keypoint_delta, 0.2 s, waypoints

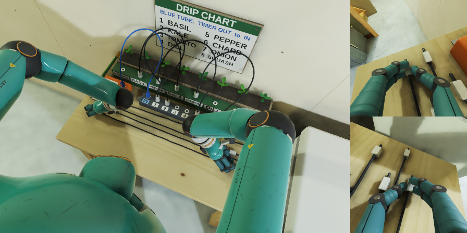R 233 827 256, 65 70 -29, -11 -30 -95, 6, tips 0 -11 146, 12 9 147, -12 14 147. L -307 827 483, -66 70 26, 60 29 74, 5, tips 0 12 146, 12 -7 147, -12 -13 147. Base. Camera 1567, 3 88 48, 100 -3 0

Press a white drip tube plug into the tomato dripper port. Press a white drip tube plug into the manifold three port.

R501501500498499495499503505t500506497i500496498m500494498 L500502500497498496503502504t500473484i500520489m500524488 B500500500
